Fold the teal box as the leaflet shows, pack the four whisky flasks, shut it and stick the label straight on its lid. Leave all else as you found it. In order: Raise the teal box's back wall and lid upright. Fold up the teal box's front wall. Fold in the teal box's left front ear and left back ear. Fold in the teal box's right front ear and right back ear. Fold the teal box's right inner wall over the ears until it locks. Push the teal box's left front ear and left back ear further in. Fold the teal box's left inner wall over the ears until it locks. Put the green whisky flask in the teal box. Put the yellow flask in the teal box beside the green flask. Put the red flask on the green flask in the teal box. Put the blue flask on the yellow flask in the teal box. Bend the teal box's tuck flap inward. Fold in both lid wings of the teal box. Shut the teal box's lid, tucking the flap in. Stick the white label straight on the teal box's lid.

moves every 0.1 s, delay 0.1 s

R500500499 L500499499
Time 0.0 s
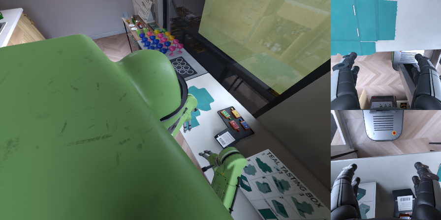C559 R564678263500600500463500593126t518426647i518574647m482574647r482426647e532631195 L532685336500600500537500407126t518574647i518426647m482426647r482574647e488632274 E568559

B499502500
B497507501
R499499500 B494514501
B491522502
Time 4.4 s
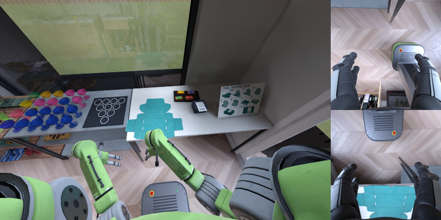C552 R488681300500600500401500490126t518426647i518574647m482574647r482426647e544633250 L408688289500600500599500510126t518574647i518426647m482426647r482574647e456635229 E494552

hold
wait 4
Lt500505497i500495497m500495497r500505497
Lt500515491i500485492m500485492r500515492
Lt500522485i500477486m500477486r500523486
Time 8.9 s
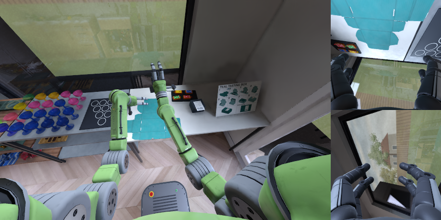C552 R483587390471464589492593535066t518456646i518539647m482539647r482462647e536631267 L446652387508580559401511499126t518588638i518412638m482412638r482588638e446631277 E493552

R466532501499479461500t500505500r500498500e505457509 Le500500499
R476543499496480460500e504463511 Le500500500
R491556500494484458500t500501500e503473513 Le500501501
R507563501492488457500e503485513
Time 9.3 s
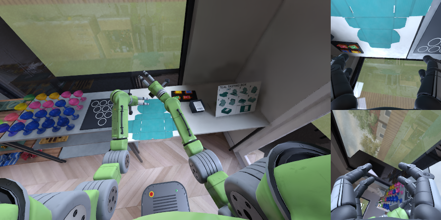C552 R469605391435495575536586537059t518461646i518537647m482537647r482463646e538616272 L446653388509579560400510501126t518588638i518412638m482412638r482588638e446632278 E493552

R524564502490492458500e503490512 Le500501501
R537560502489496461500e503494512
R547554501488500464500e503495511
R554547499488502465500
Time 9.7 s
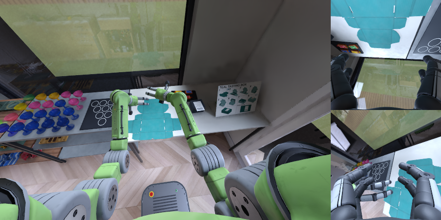C552 R481634392439545566576556532059t518462646i518537647m482538647r482462646e539611275 L446653387509579560401510501126t518588638i518412638m482412638r482588638e446632278 E493552

R559540496487503467500e502494510
R558533495488505471500e502498510 Le500498502
R537519496492504482500 L500499499
hold
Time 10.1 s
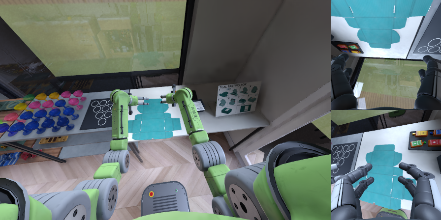C552 R506652391470576557595521521059t518462646i518538647m482538647r482462646e541610279 L446653388509579560401510501126t518588638i518412638m482412638r482588638e446632278 E493552

R500500498
hold
hold
hold
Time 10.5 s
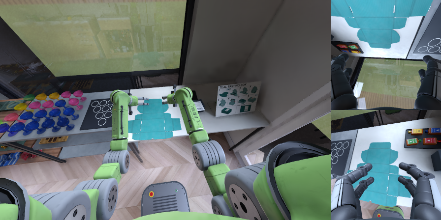C552 R507652390473578556596519520059t518462646i518538647m482538647r482462646e541610279 L446653387509579560401510501126t518588638i518412638m482412638r482588638e446632278 E493552

R499499498 L500499498
R498498498
R499498498 L500499498
hold
hold
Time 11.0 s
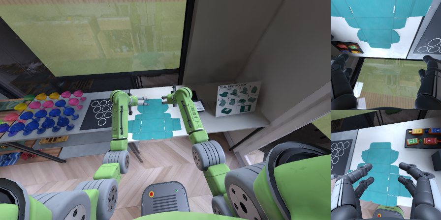C552 R507652390473578556596519520059t518462646i518538647m482538647r482462646e541610279 L446653387509579560401510501126t518588638i518412638m482412638r482588638e446632278 E493552

hold
R500500499 L500500499
R500504499e500506502 L500504499e500503502
R500511499e500512502 L500510499e499510502
R500518499e500516501 L500517499e500515501
R500520499e500517501 L500520499e500516500
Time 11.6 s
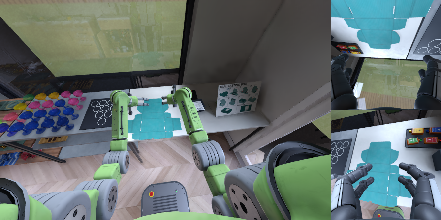C552 R507653390473578556596519520059t518462646i518538647m482538647r482462646e541610279 L446654387509579560401510501126t518588638i518412638m482412638r482588638e446632278 E493552

R500517499e500516501 L500517498e500515500
R500514498e500515501 L500515498e500514501
R501512498e500514501 L501513499e500513502
R501514499e500514502 L501514499e500513502
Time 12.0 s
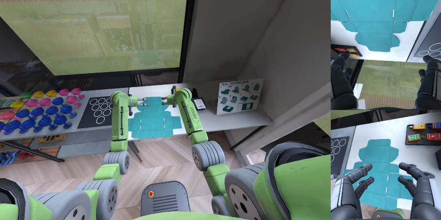C552 R507654390473578556596519520059t518462646i518538647m482538647r482462646e541611279 L446655387509579560401510501126t518588638i518412638m482412638r482588638e446633277 E493552

R500514499e500514502 L500513499e500513502
R500513499e499514502 L500513499e500513502
R500512499e500513502 L500512499e500513502
R500512499e500513502 L500512499e500513502
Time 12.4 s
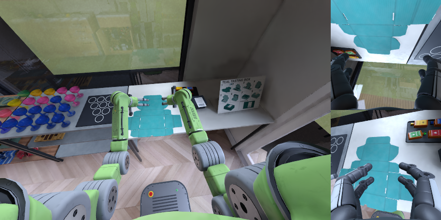C552 R507654390473578556596519520059t518462646i518538647m482538647r482462646e541611279 L446655387509579560401510501126t518588638i518412638m482412638r482588638e446633277 E493552

R500512499e500514501 L500512499e500513502
R500514499e500514501 L500514499e499514502
R500514499e500514501 L500513499e500514502
R500514499e500515501 L500513499e500514502
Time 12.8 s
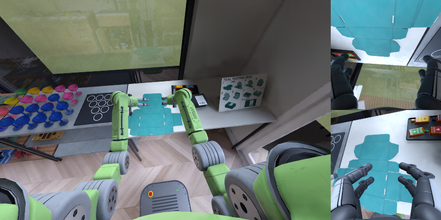C552 R507654390473578556596519520059t518462646i518538647m482538647r482462646e541610279 L446655387509579560401510501126t518588638i518412638m482412638r482588638e446633277 E493552

R500513499e500515501 L500513499e500514502
R501514499e500515501 L500515498e499515502
R501515499e500515501 L500515499e500515501
R500515498e500515501 L501515499e500514501
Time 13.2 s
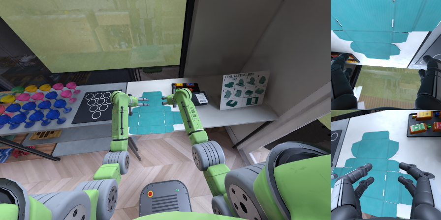C552 R507654390473578556596519520059t518462646i518538647m482538647r482462646e541610279 L446655387509579560401510501126t518588638i518412638m482412638r482588638e446633277 E493552

R500513499e500514501 L501513499e500513502
R500509499e500513502 L500509499e499513503
R500504499e500509502 L500503499e500509504
hold
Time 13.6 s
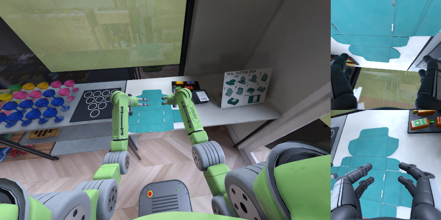C552 R507653390473578556596519520059t518462646i518538647m482538647r482462646e541610279 L446654387509579560401510501126t518588638i518412638m482412638r482588638e446633277 E493552

hold
hold
hold
R501515508501500500500 L500516509
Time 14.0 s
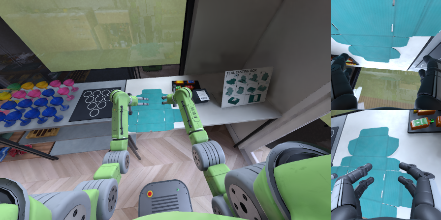C552 R507652390473578556596519520059t518462646i518538647m482538647r482462646e540610279 L446653387509579560401510501126t518588638i518412638m482412638r482588638e446632278 E493552

R501531518 L500532518
R501537522501500500500 L500538522501500500500
R501536522502500500500 L500537522
R501533517 L500533517502500501500
